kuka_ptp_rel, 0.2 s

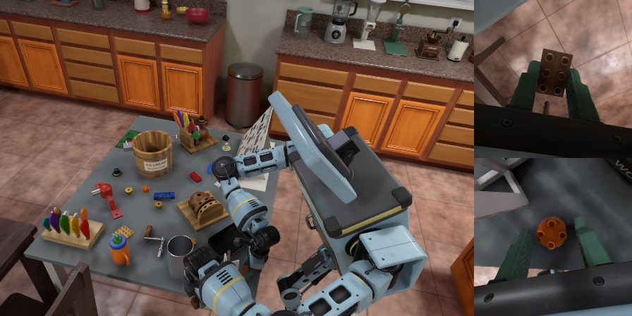R joints 99 15 -110 122 52 -88 126, 334 -36 21, 25 -6 -97, -20 -98 1, 48. L joints 109 25 -91 88 84 -87 85, 538 109 127, 0 0 -100, -38 93 0, 31. Torso joints 421. Base. Camera 620 692 1202, -21 -75 -63, -97 22 7

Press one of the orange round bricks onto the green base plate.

R: GRIP(7.6)
L: GRIP(0.4)
